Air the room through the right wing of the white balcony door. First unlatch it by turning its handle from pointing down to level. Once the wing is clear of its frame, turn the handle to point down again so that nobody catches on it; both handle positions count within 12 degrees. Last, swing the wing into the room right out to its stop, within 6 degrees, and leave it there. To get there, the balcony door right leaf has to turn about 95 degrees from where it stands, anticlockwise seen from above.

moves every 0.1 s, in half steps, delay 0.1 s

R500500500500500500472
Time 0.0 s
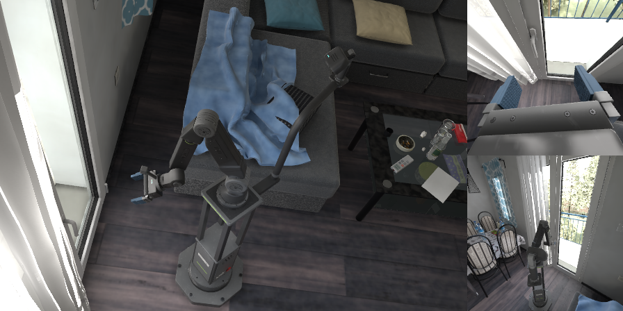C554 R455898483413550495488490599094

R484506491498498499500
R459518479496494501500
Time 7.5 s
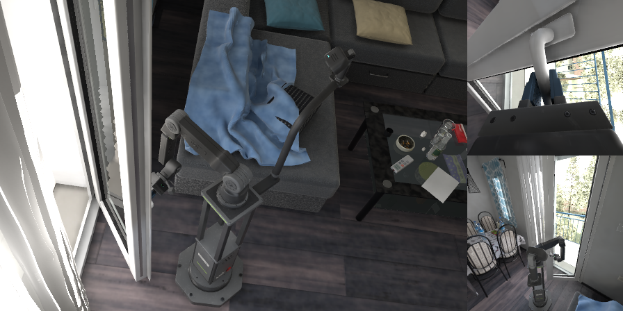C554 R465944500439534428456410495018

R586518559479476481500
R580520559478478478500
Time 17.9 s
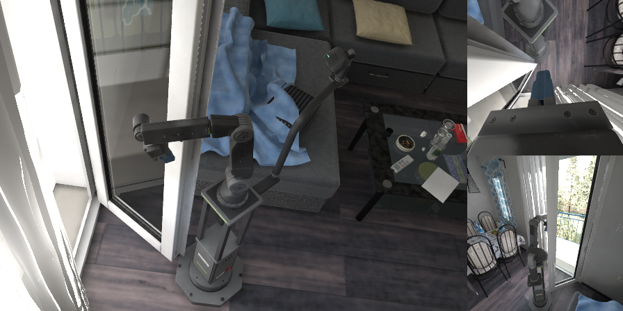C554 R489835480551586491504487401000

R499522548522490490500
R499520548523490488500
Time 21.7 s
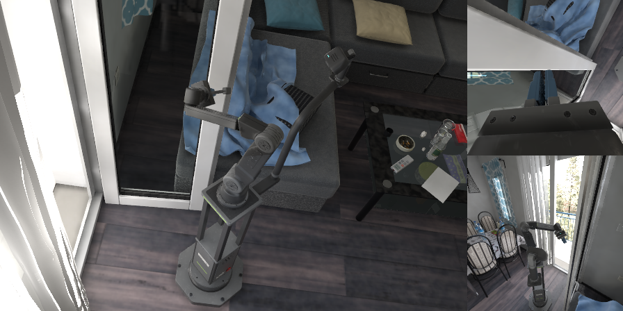C554 R522830558538563568540555427010

R479484454498500499540
R489492474498500499540
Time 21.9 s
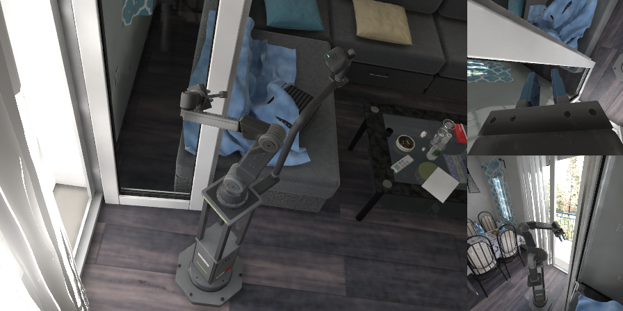C554 R519828552538563568540555427028

R497498491500500500540
R500500500500502500540
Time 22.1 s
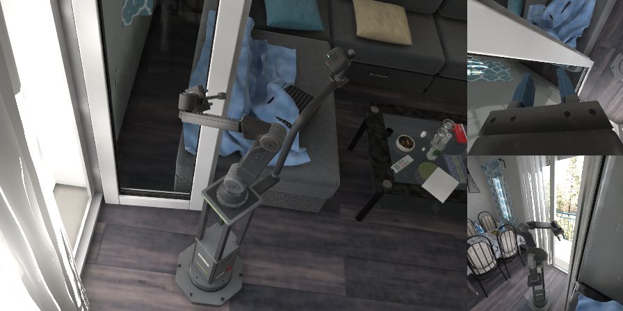C554 R518827549538563568541554427046

R499500502500500500540
R500500500500500500535
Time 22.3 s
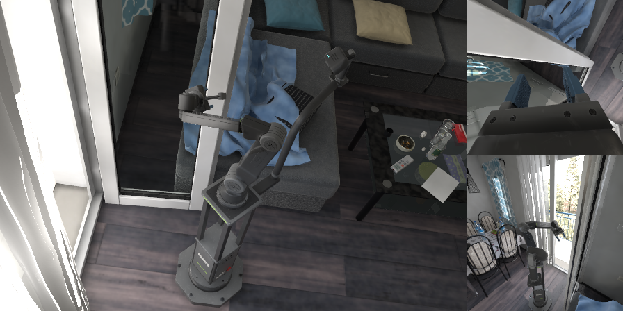C554 R518827550538563568540555426064

hold
hold
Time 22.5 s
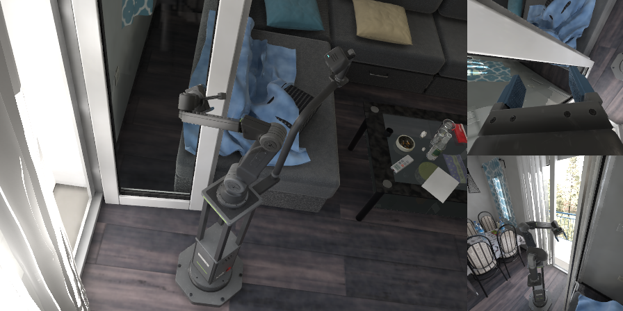C554 R518827550538563568540555427082

hold
hold
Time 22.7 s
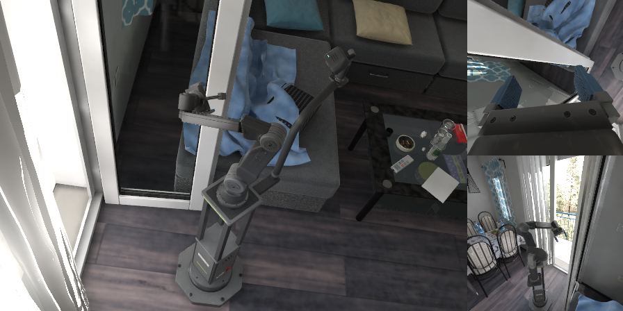C554 R518827549538563568540555426094

hold
hold
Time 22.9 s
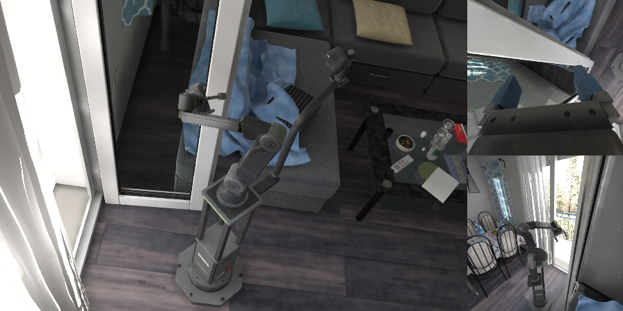C554 R518827549538563568540555426094

hold
hold
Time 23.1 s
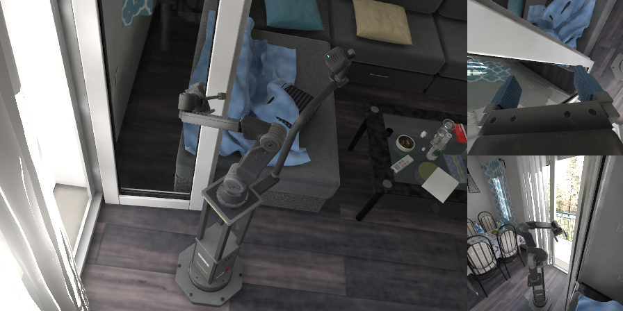C554 R518827549538563568540555426094

hold
hold
